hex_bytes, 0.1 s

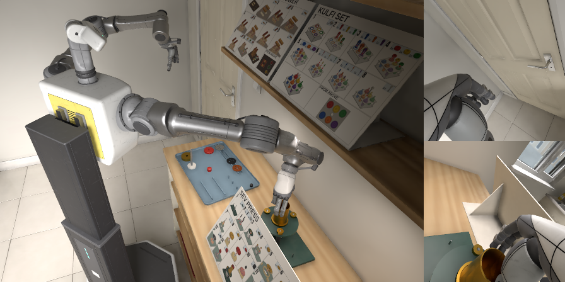R 289 897 784, 0 100 0, -49 0 -87, 60, tips 12 12 134, 25 89 135, 6 89 135, -11 43 71. L -206 595 1514, 0 100 0, -16 0 -99, 104, tips 9 10 133, 25 -112 135, 6 -113 135, -11 -113 131. Base. Camera 1083, 0 59 81, 100 -1 0

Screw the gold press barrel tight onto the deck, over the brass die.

7FD7FE7FC7F68035896BB800800800800800800800800800800800800800800800800800800000800800800800800800800800800800800800800800800
